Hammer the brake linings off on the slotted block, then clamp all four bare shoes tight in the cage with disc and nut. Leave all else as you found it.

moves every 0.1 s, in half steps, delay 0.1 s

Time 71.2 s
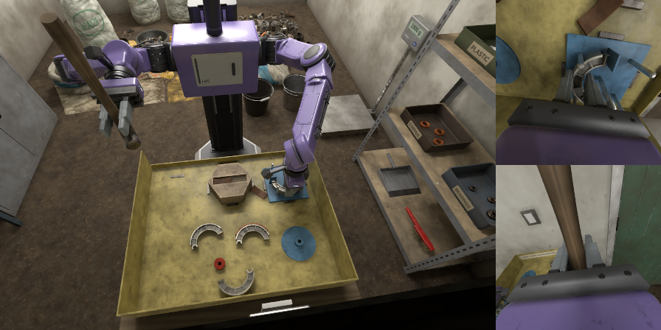C556 R431593335514514402401500486027e356618427 L536681347500600499492501600024e558611428

L501500503
hold
hold
L499500502498500499511
hold
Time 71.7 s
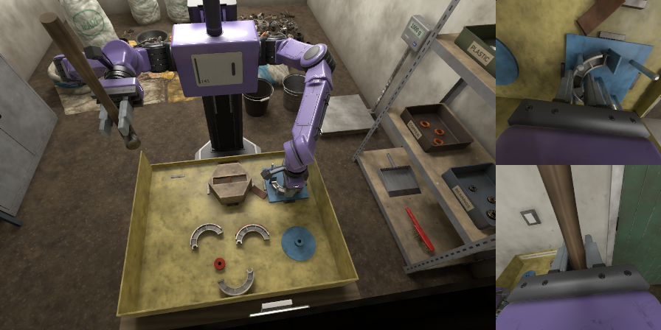C556 R431593335514514402401500486027e356618427 L536681347500600499492501600024e558611428

hold
L502498501
L502496501
L502480501
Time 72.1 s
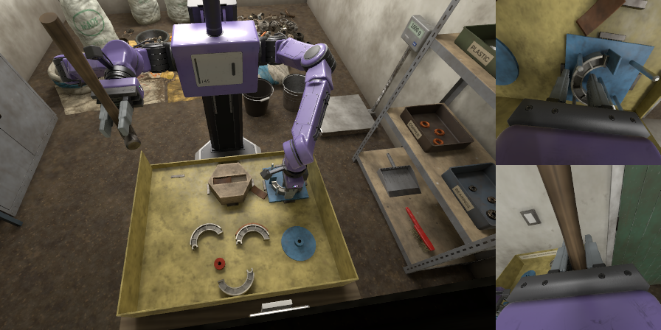C556 R431593335514514402401500486027e356618427 L536681347501600498492502600035e558611428

L501460503
L499440502
L499426502
L499410502
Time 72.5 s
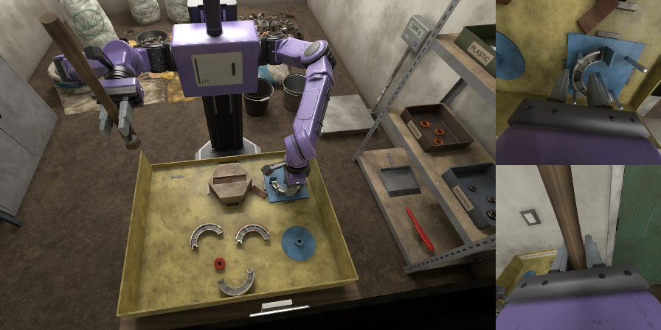C556 R431593335514514402401500486027e356618427 L536673347500600498492502600035e558608429

L495396502501500503500
L473392504500500506500
L443402510499498514500
L409422514498498521500
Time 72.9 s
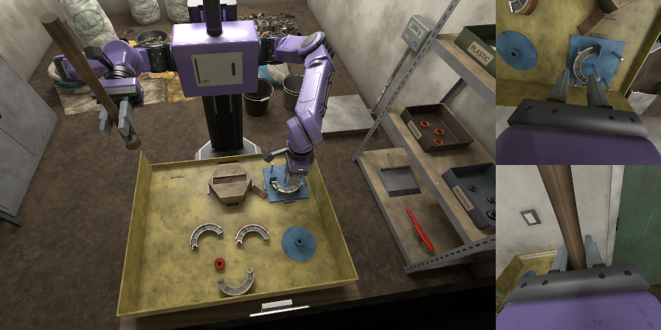C556 R431593335514514402401500486027e356618427 L532655348497600498491502600035e554602431

L386446516498496527479e483482504
L373476517498496532500e491492501
L367500517498496533473e499504497
L371528516498496533500e507518492
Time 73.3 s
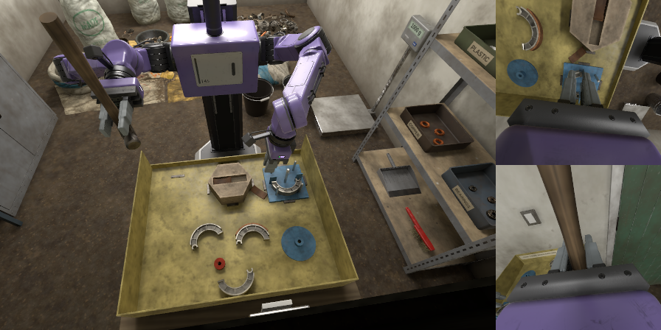C556 R431593335514514402401500486027e356618427 L511649351480598496489502599000e552600431

L378548515498496532500e511528489
L389562515497496529500
L402564514498498527500
L427552510498498521500
